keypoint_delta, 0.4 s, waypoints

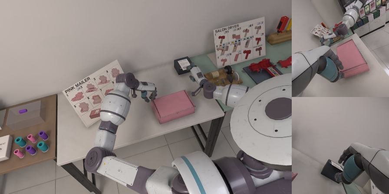R 210 1075 1100, -22 63 74, -18 -78 61, 39, tips 21 28 153, 30 88 154, 6 88 154. L -86 1015 828, 1 100 0, -89 0 -46, 7, tips 22 -44 154, 30 -72 155, 6 -72 154. Base. Camera 2029, -8 77 64, 99 11 0

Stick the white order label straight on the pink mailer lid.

R498510508499496505500494503t500501500i500500500m500501500 L500501499504499503496499498t500501499i500501500m500500500 B500500500
